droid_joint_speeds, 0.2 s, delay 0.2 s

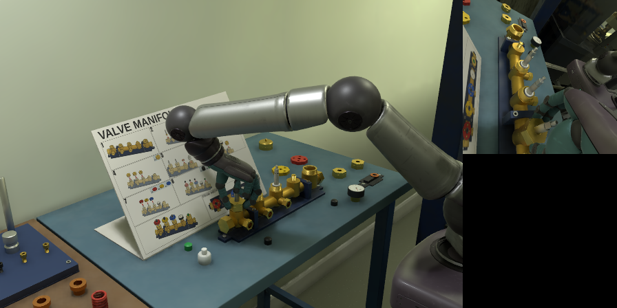R joints -48 49 -29 58 2 109 147, 499 229 83, 0 -1 -100, -57 -82 1, 26, tips 10 25 124, 24 67 125, 6 65 124, -10 43 55, -22 42 51. Torso joints 604. Base. Camera -216 966 632, 65 -65 -38, -71 -70 -1

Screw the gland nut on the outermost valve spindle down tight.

[-0.01, -0.02, 0.01, 0.01, -0.05, -0.04, -0.08, 0.88, -0.052, -0.119, 0.048, 0.012, 0.063, 0.019, 0.004, 0.048, 0.022, 0.000, 0.000, 0.000, 0.000, 0.000, 0.000, 0.000, 0.000, 0.000, 0.00]
